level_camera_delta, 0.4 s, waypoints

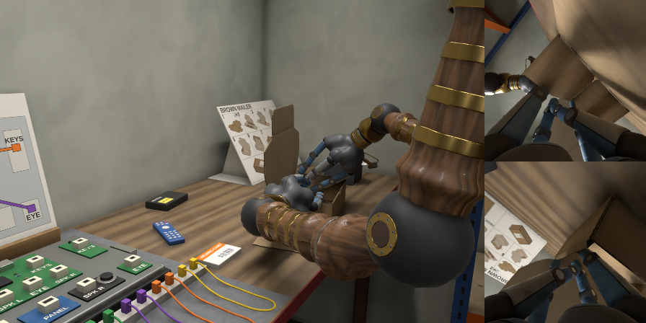R 220 324 1235, -59 69 42, -57 1 -82, 0, tips 0 28 161, 32 13 189, -1 36 190, -33 4 190. L 166 331 1046, 44 14 89, -5 99 -12, 0, tips 0 -28 161, 35 -6 190, -1 -36 190, -33 -5 190. Base. Camera 401, 0 22 98, 100 -1 0

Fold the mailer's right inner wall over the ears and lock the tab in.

R502499505502500499500t500502497i495485499m500498500r501500500 L504515497505501499500t500498498i499523499m500502500r494526498 B500500500
